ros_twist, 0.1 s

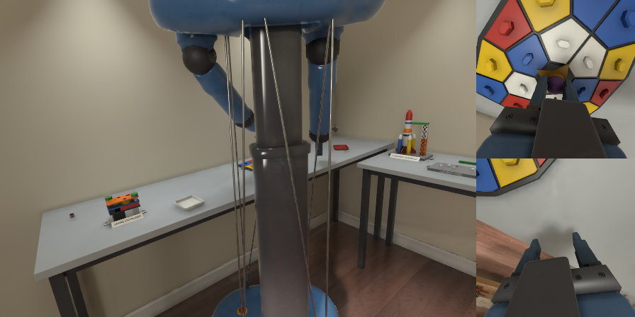R 525 -395 66, 0 0 -100, 96 -27 0, 66. L 562 -130 43, 0 -1 -100, -80 60 0, 33. Base. Camera -838 179 445, 96 -7 -26, -10 -99 -8

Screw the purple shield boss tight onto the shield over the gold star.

right_twist: {linear: {x: 0.000, y: 0.000, z: 0.000}, angular: {x: 0.00, y: 0.00, z: 0.00}}
right_gripper: {position: 0.066}
left_twist: {linear: {x: -0.004, y: 0.002, z: 0.000}, angular: {x: 0.02, y: 0.01, z: -2.11}}
left_gripper: {position: 0.000}
cmd_vel: {linear: {x: 0.000, y: 0.000}, angular: {z: 0.00}}
